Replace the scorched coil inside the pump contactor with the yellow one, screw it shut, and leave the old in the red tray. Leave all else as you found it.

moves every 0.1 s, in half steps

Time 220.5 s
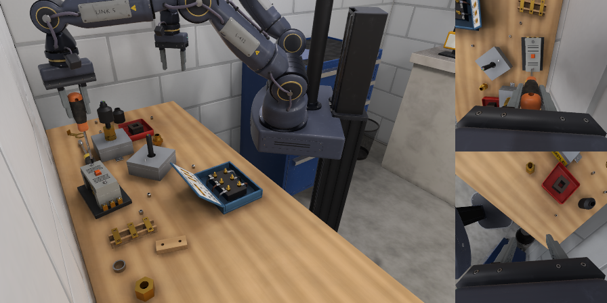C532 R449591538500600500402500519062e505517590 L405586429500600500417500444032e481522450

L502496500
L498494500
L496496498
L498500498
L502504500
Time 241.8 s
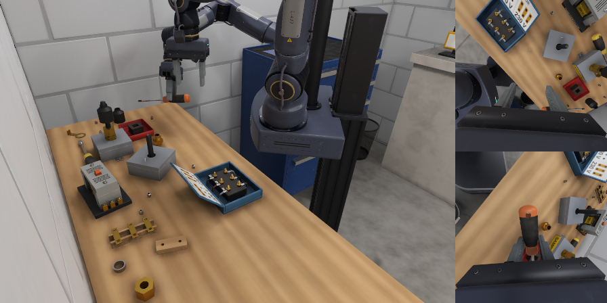C532 R447615519494590456487455411029e493546608 L472582472500600501402500519062e538496440

R506522506516444525500e489514489
R506522506516442523500e489514489
R508524505516442521500e487518489
R506520506515442519500
R506522506515440517500
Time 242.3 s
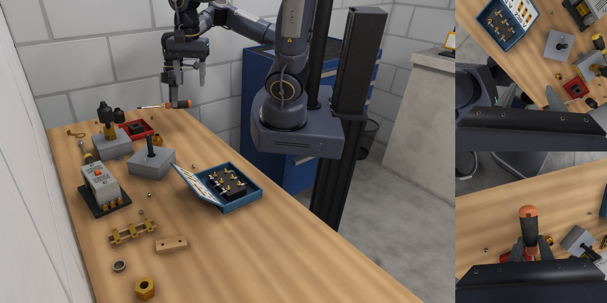C532 R448622520496594467544472415029e490550605 L472582472500600501402500519062e538496440

R506522506515442517500
R506522506513442515500e489518487
R506520506513440515500e489520489
R506520506513440513500e489518487
R506522506513440513500
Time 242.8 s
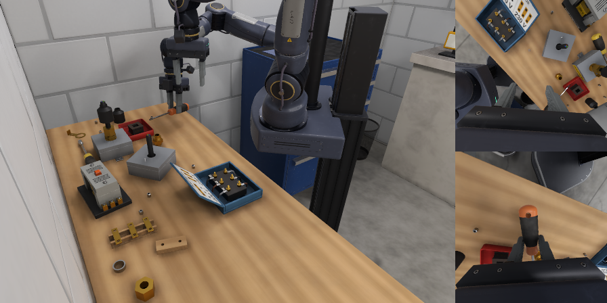C532 R449628522498598478586490450029e487555601 L472582472500600501402500519062e538496440

R505524508513438511500
R506520506514438507500
R506520506514438505500e489518483
R506520506512438505500e489518483
R506522506512438505500e491516485
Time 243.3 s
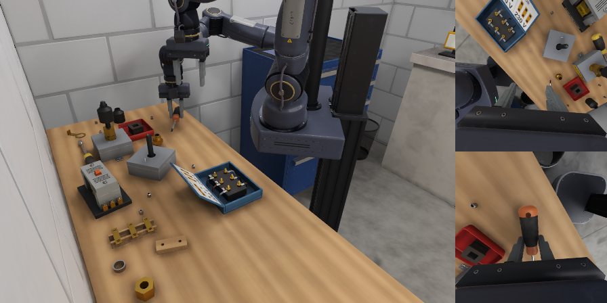C532 R450635524501599490600500507029e485558597 L472582472500600501402500519062e538496440

R506522506512438505500e491512483
R504520506512444505500e493510485
R504516506510454503500
R504516504506470502500
R502518502502486502500
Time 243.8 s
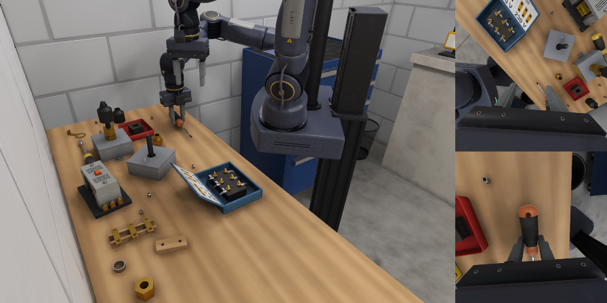C532 R450640525500600500586500551029e483561593 L472582472500600501402500519062e538496440

R502518500
R502512500
R502504500500500500500
R502502502
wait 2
R502498500
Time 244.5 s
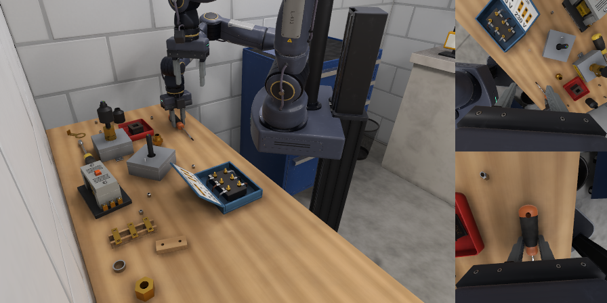C532 R450643525500600500585500553029e482562593 L472582472500600501402500519062e538496440

hold
hold
hold
R502498500500500500523
hold
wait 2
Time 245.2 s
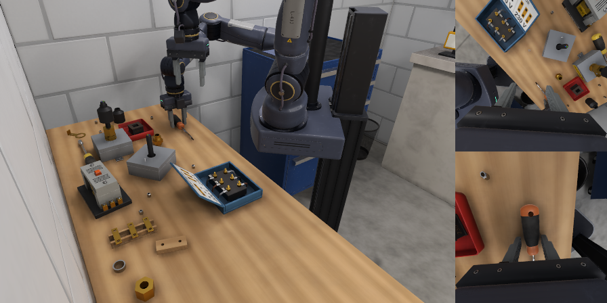C532 R450643525500600500585500553049e482562592 L472582472500600501402500519062e538496440

hold
R502500502
R502492502
R502470502
R502446500500500500524
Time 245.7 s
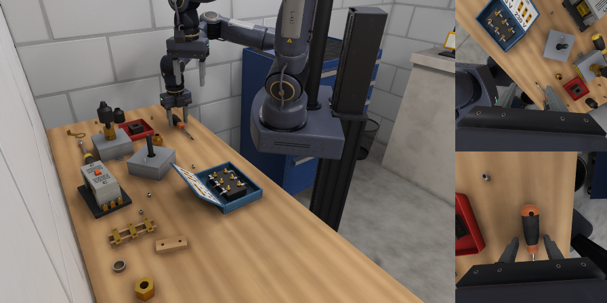C532 R450640525500600500585500553052e483560593 L472582472500600501402500519062e538496440

R502426500
R502412502e512462507
R502402500
R502408500
R502424500
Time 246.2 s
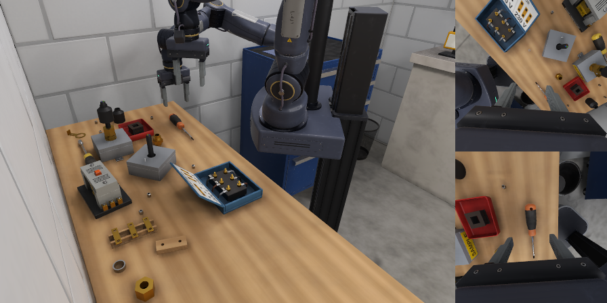C532 R450617525500600500585500553076e486548594 L472582472500600501402500519062e538496440

R504450502
R502476500
hold
R502500500
hold
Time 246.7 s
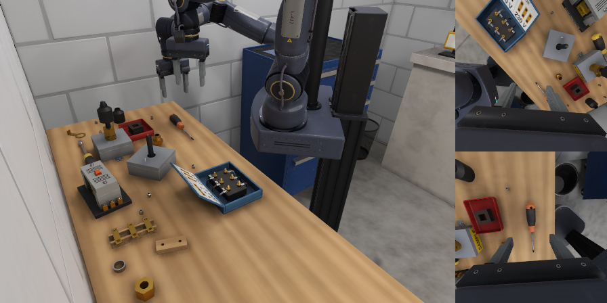C532 R450611525500600500585500553076e487545593 L472582472500600501402500519062e538496440

hold
hold
hold
hold
hold
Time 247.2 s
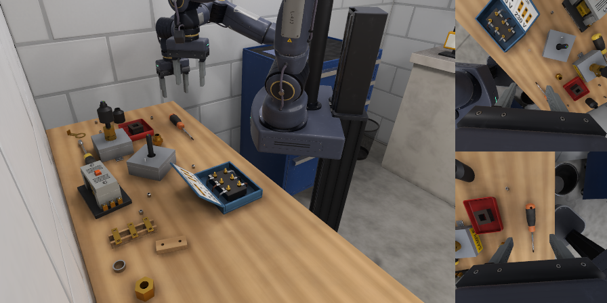C532 R450611525500600500585500553076e487545593 L472582472500600501402500519062e538496440

hold
hold
hold
hold
hold
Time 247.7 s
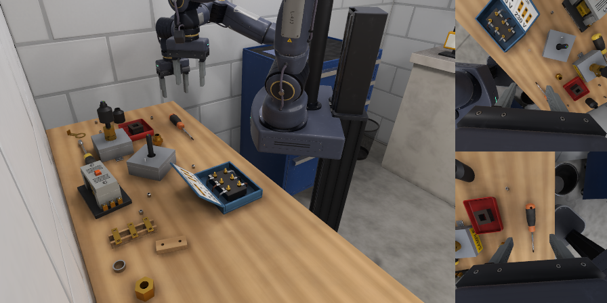C532 R450611525500600500585500553076e487545593 L472582472500600501402500519062e538496440

done
